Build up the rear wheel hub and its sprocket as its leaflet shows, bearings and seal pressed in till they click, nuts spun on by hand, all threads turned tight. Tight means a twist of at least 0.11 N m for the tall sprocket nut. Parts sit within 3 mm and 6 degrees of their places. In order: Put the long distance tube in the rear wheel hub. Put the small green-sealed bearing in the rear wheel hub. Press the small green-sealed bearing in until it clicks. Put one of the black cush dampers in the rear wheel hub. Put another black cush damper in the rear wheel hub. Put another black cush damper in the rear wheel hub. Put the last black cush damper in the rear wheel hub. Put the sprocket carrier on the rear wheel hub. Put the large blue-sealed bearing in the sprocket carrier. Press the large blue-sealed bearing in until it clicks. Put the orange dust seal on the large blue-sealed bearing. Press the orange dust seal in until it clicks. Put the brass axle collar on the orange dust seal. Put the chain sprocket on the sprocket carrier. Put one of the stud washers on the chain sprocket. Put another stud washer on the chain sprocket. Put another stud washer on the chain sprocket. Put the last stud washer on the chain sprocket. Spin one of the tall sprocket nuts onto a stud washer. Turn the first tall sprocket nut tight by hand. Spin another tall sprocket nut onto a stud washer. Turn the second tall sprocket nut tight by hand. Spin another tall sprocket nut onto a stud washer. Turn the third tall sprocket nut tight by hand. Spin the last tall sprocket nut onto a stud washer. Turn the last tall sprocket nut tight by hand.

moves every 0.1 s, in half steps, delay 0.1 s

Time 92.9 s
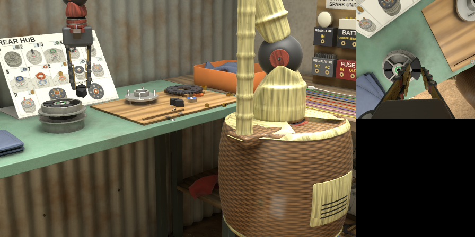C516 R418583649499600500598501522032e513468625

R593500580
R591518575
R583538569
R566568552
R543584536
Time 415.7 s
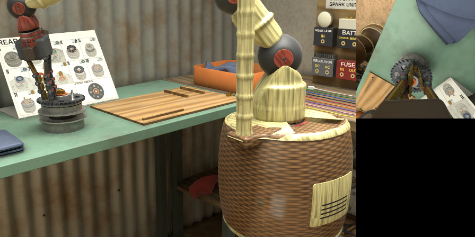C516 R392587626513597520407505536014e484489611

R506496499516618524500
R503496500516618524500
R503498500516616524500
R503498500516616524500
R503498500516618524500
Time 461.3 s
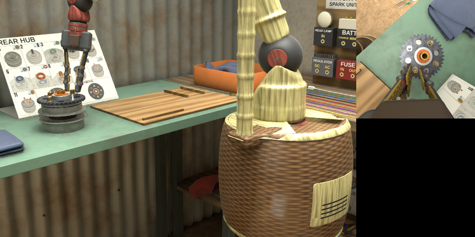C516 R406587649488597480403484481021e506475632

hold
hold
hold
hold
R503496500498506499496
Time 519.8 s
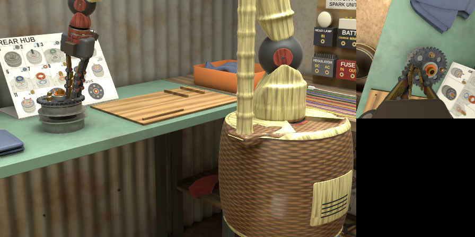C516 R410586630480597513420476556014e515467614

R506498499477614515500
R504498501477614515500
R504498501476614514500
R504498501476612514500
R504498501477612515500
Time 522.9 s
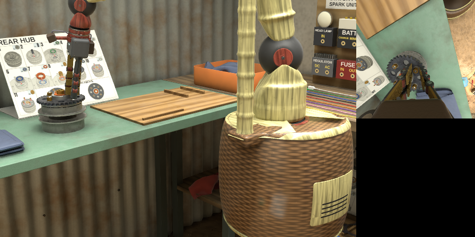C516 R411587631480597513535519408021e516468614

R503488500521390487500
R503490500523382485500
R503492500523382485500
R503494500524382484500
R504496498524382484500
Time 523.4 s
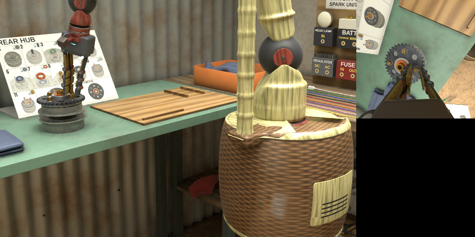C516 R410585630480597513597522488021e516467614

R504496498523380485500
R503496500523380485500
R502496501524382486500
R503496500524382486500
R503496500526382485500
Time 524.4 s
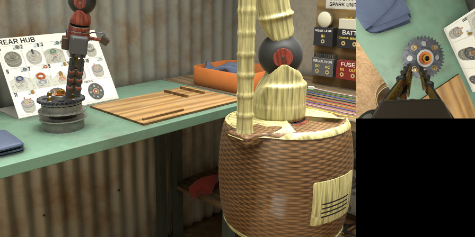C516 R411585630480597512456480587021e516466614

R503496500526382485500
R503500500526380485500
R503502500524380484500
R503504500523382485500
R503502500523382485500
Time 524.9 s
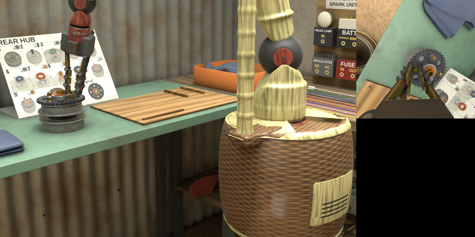C516 R411586630480597513402481498021e515466614

R504502498524382486500
R503500500521388487491
R503498500515428492500
R503494500505472497500
hold
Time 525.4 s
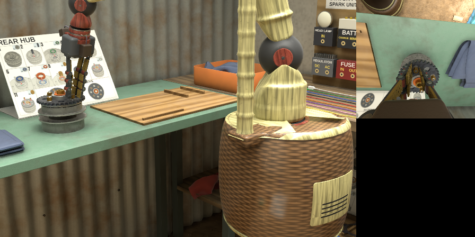C516 R411587631480597513437497423021e515466614

R503496500
hold
R503496500499508502497
R503496500492546506500
R503496500484586510500
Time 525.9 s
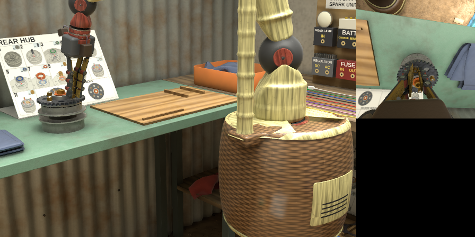C516 R410587630480597513433496426014e515466614

R504496501479608513500
R504496501477612515500
R504498501477612515500
R506498499477612515500
R506498499477612515500
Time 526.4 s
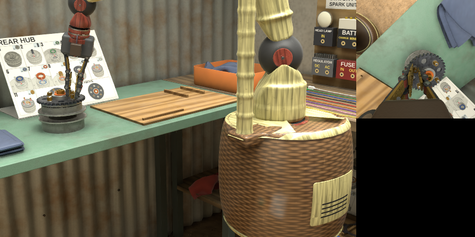C516 R410587630480597512403478514014e515466614

R506498499479612513500
R506498499479612513500
R504498498477614515500
R504500498477614515500
R504500498476612514500
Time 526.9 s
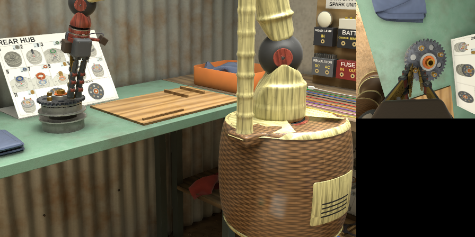C516 R410587631480597513465480592014e515467614

R504500498476612514500
R504500498477612515500
R504498498477612515500
R504498498477612515500
R503498500477612515500
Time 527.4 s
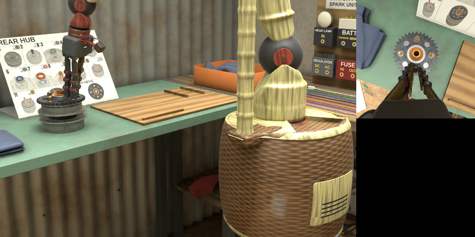C516 R411587631480597513561502579014e515467614

R503498500477612515500
R503498500477612515500
R503496500476612516500
R503496500477612518500
R503496500479614516500
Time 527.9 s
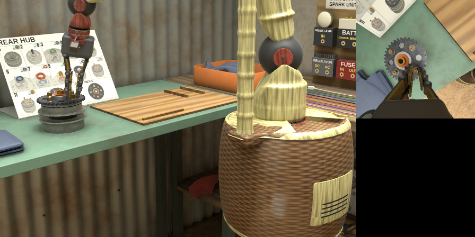C516 R411587630481597513598520500014e515468614

R501496498477614515500
R503496500477612515500
R503496500479612516500
R503496500480604515500
R503496500487568510500
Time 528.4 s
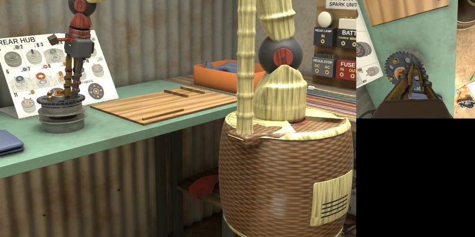C516 R411587630480597513547521414014e516468614

hold
hold
R503496500500500500500
R503496500500500500507
hold
hold
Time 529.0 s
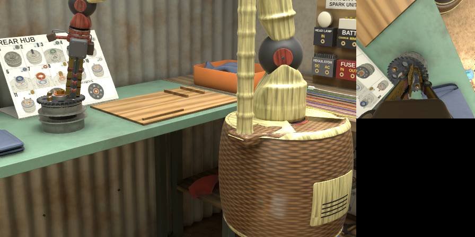C516 R410587630480597512519516403014e516468614

hold
R503496500503492500500
R503492500509456495500
R503488500517414488500
R503486500523390485500
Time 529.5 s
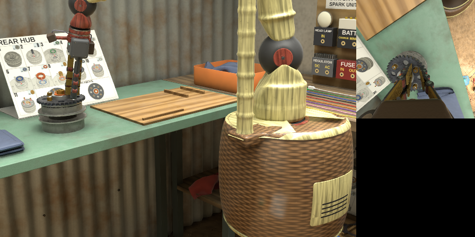C516 R410587630480597513539520410021e516468614

R503490500523382485500
R503492500523382485500
R503496500524382484500
R503496500524382484500
R503498500523380485500
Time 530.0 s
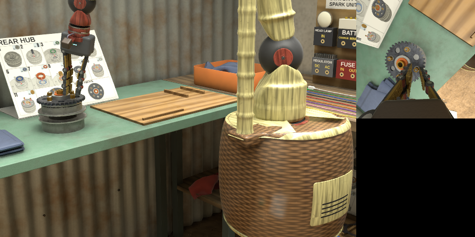C516 R410585630480597513598521494021e516467614

R503496500523380485500
R506496499524382486500
R504496498526382485500
R503496500524380484500
R503496500524380484500
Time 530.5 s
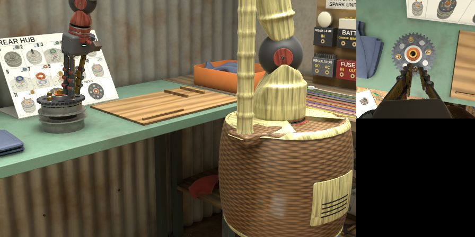C516 R411585630480597513542497590021e516467614

R502496501523382485500
R503496500524382486500
R503496500524382486500
R504496498524382484500
R503496500524382484500
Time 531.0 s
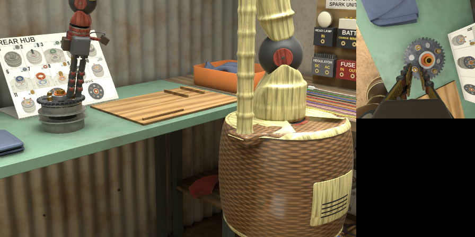C516 R411585630480597513441478578021e516466614

R503500500524380484500
R503502500523380485500
R503502500524382486500
R503502500524382486500
R504502498523382485500
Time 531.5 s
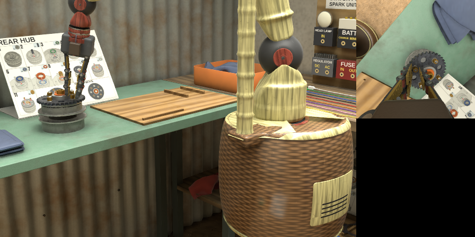C516 R411586631480597513402481492021e515466614

R503500500523388485491
R503498500515428492500
R503496500505472497500
R503496500
hold
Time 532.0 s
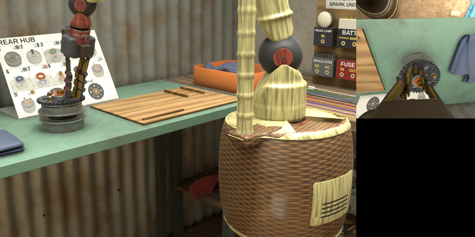C516 R411587631480597513426494433019e514466614

hold
hold
hold
R506496499499508502497
R506496499492546506500
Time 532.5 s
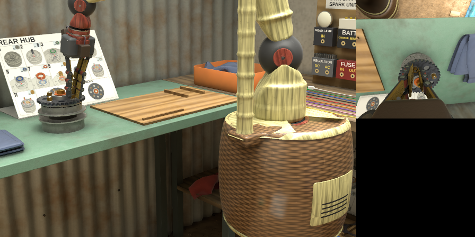C516 R410587630480597513425493434013e515466614

R506496499483590512500
R506496499477614515500
R506496499476618516500
R506498499476618516500
R506498499476620514500
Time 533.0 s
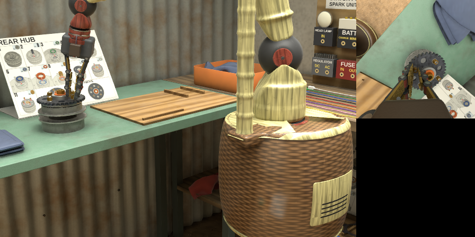C516 R410587631479597513405477522014e515466614

R504498498476620514500
R504498498474620515500
R504498498476618516500
R504498498474618515500
R504498498474618515500
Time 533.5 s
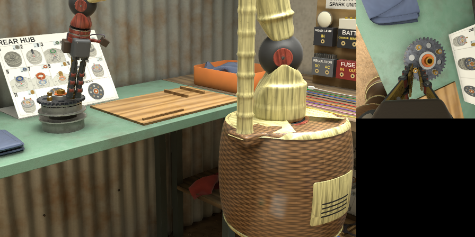C516 R410587631480597513478483596014e515467614

R504498498474620515500
R504498498477618515500
R503498497477618515500
R501498498476618516500
R503498500476618516500
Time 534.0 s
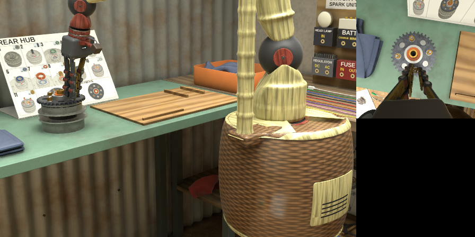C516 R411587630480597513575506566014e515468614

R503498500476618516500
R503496500476618516500
R503496500476618516500
R502496501476618516500
R502496501477618518500
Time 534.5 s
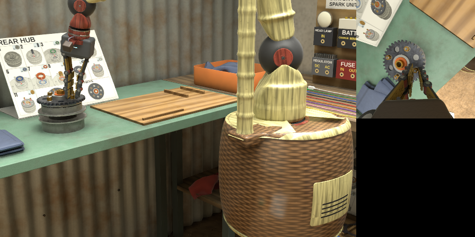C516 R411587630481597512591522465014e515468614

R502498501477618518500
R502498501477618518500
R502496501477610515500
R502496501487570510500
R502496501495528503500
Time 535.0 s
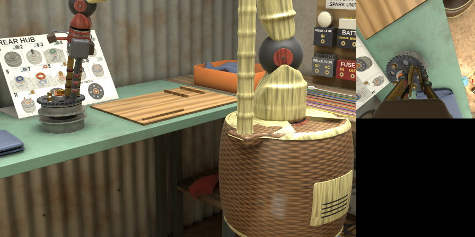C516 R411587630480597512523517404014e516469614

hold
hold
R503496500502500501510
R503496500502500501507
hold
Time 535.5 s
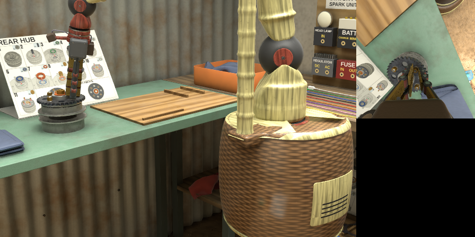C516 R410587630480597512520516403014e516469614

hold
hold
hold
R503496500503492500500
R503492500509454495500
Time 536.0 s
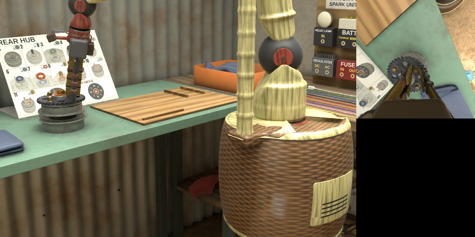C516 R410587631480597513522517404021e516468614

R503488500517412488500
R503486500523390485500
R503490500523384485500
R503492500523382485500
R503494500523380485500
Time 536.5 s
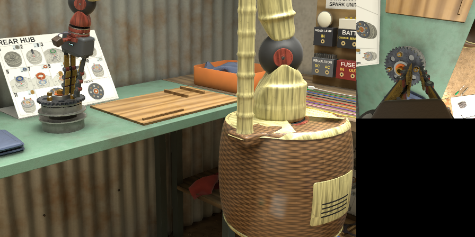C516 R410586631480597513590523464021e516467614

R503496500524380484500
R503498500526382485500
R503498500524382486500
R504496498523382485500
R503494500524380484500
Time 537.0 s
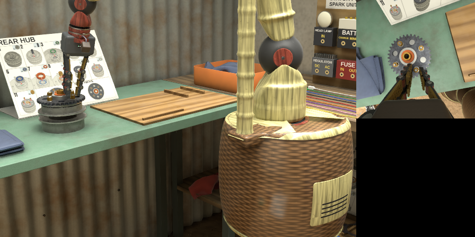C516 R410586630480597513581510557021e516467614

R503496500524380484500
R503498500524382484500
R503498500523382485500
R503496500524382486500
R503494500524382486500
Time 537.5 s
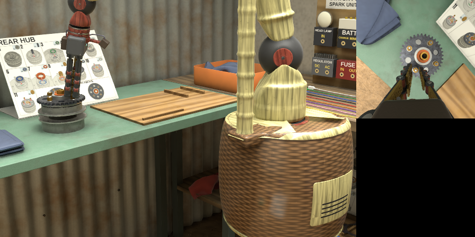C516 R410586631480597513478483596021e516467614

R503494500526380485500
R503496500524380484500
R503500500524382484500
R503502500523382485500
R504504498523382485500
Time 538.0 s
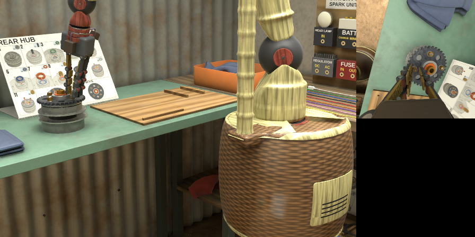C516 R410586631480597513405478522021e515466614

R503504500524382486500
R503502500524380486500
R503498500523388485491
R503496500515428492500
R503498500505472497500
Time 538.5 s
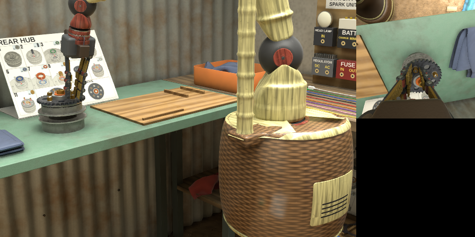C516 R410587631480597513426494433021e514466614

hold
R504496498
hold
R504496498499508502500
R503496500492548506500
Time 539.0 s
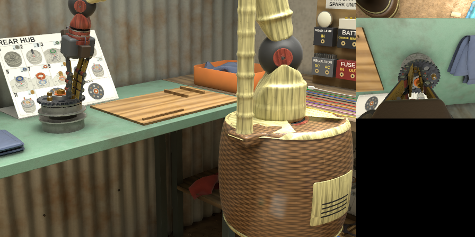C516 R410588630480597513427494432014e514466614

R503496500483590512497
R503496500477612515500
R503496500476618516500
R504496498476618516500
R504496498476618516500
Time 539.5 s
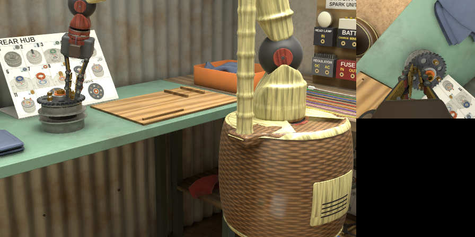C516 R410587631480597513403479511014e514467614

R504496498476618516500
R504496498474618515500
R504498498474618515500
R504498498476618516500
R504498498477618515500
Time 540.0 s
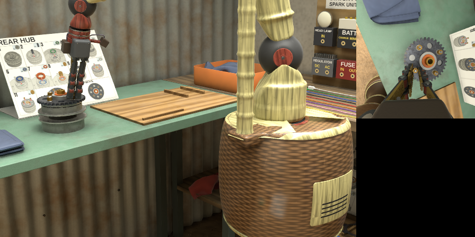C516 R410587631480597513477482596014e515467614

R504498498476618514500
R501498498474618515500
R501498498476618516500
R501496498476616516500
R501496498476616516500
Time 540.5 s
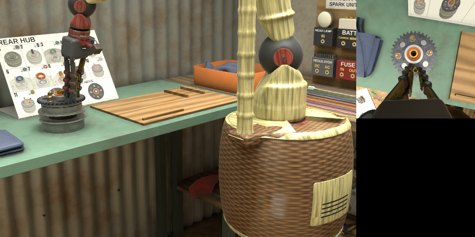C516 R411588630481597513573506568014e515468614

R503496500476618516500
R503496500477618518500
R503496500477618518500
R502496501476618516500
R502496501476618516500
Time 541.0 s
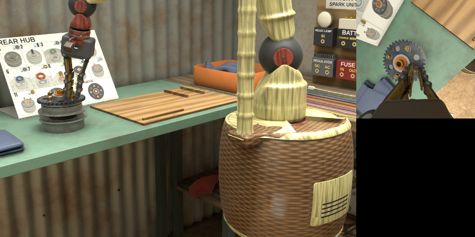C516 R411587630480597513592523468014e515468614

R502496501476618516500
R502496501477618518500
R502496501479610516500
R502496501487572510500
hold
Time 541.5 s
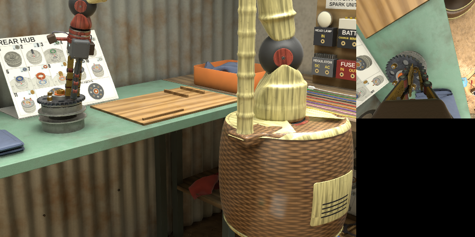C516 R411588630480597512525517405014e516469614

hold
hold
R502496501502500501510
R502496501502500501507
hold
hold
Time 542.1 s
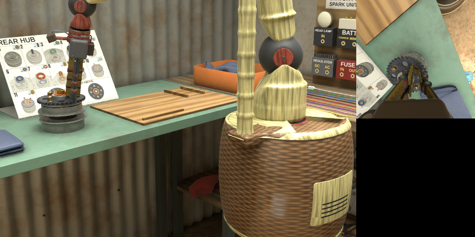C516 R410587631480597513522517404018e516469614

hold
hold
R504494498505476497500
R504490498513432490500
R503488500519398487500
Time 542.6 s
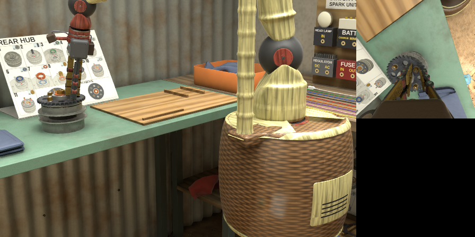C516 R410587630480597513534519408021e516469614

R503488500523384485500
R503492500523382485500
R503494500523382485500
R503494500523382485500
R503494500526382485500
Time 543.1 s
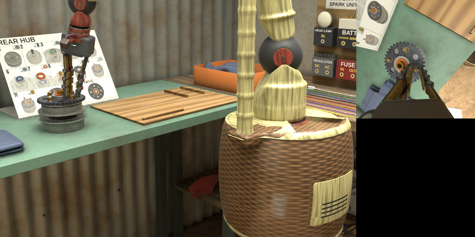C516 R410586631480597512598520498021e516467614

R503496500526380485500
R503498500524380484500
R503498500523382485500
R503496500523382485500
R503496500523382485500
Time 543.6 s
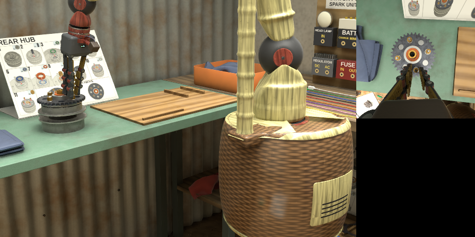C516 R410586631480597513549499587021e516467614

R503496500524382484500
R504498498526380485500
R504496498524380486500
R503494500523382485500
R502494501524382484500
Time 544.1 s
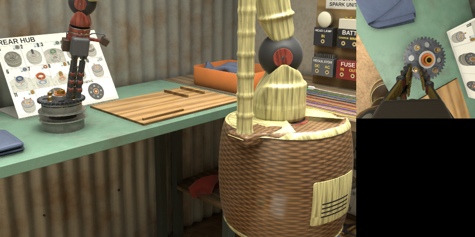C516 R411586630480597512447479582021e516466614

R503498500526382485500
R504502498524382486500
R504502498523380485500
R503502500523380485500
R502504501524382484500
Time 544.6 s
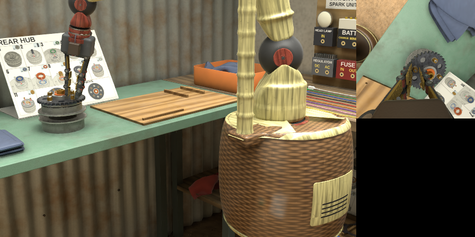C516 R411586630480597512402480498021e515466614

R503502500526382485500
R501498498519406490491
R503496500509452495500
R504496501
hold
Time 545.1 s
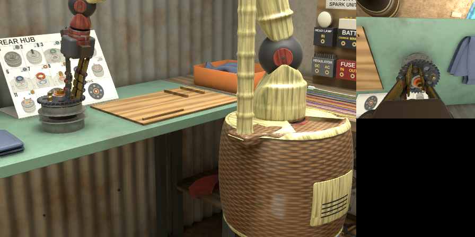C516 R410588631480597513429495430021e514466614

R503496500500500500500
hold
hold
hold
R504496498495526503497
R504496498487570510500
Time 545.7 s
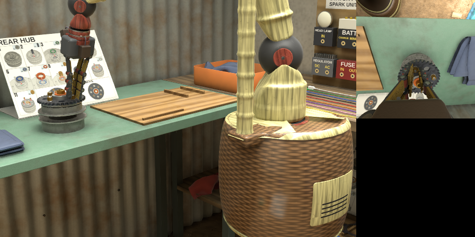C516 R410588631480597513428495431014e514467614

R503496500480604515500
R503496500476616516500
R503496500476618516500
R504496498476618516500
R504496498476618516500
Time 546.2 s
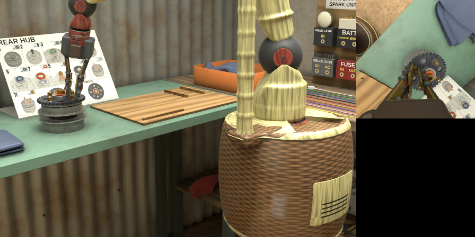C516 R410588631480597513404478519014e515467614

R504496498474618515500
R504496498474618515500
R504496498477618515500
R504496498477618515500
R503496497476618516500
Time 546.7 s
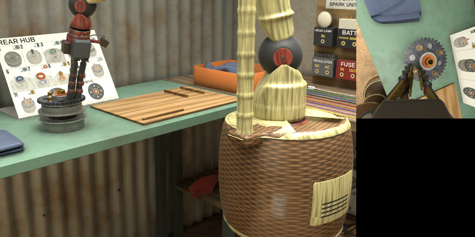C516 R410588631480597513475482595014e515467614

R503496500476618516500
R503496500476618516500
R501496498476618516500
R501496498476618516500
R501496498476616516500
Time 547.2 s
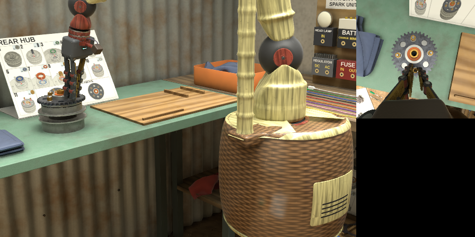C516 R411588630481597513572505569014e515468614

R503496500476616516500
R503496500476618516500
R502496501476618516500
R502496501477618518500
R502496501477618518500
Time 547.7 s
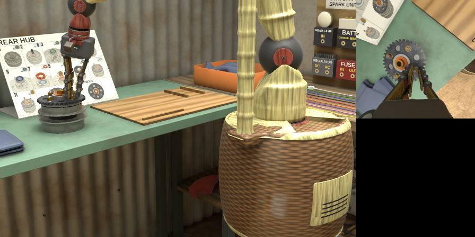C516 R411587630481597512593522469014e515468614

R502496501477618518500
R502496501476618516500
R502498501481594513500
R502498501492548506500
R502498501499514502500
